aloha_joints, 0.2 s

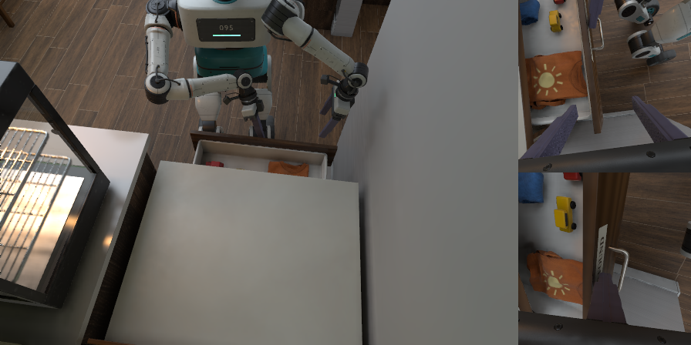R joints 78 2 -102 110 -132 76 33, 367 123 681, 38 27 -89, -92 18 -33, 0. L joints 126 -17 125 107 63 75 9, 394 353 802, -3 -24 -97, -99 15 0, 99. Torso joints 195. Base. Camera 1189 70 1829, -49 3 -87, 3 100 1
[2.198, -0.292, 2.187, 1.867, 1.092, 1.313, 0.159, 0.77, 1.369, 0.038, -1.778, 1.917, -2.311, 1.327, 0.573, 0.00, 0.195, 0.000, 0.000, 0.000]

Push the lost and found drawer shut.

[2.196, -0.291, 2.188, 1.864, 1.092, 1.314, 0.161, 0.77, 1.397, 0.038, -1.806, 1.872, -2.361, 1.316, 0.568, 0.00, 0.195, 0.000, 0.000, 0.000]
